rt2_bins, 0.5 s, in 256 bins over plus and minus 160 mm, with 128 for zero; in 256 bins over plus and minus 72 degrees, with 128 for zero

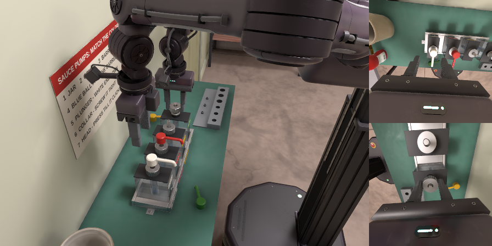R 472 56 883, 0 0 -100, 100 2 0, 36. L 484 320 993, 0 0 -100, 0 -100 0, 51. Base. Camera 277 792 1434, 17 -76 -63, -98 -22 0

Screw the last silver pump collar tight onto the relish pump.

0 128 128 117 128 128 116 184 128 128 128 128 128 128 137 128 128 128
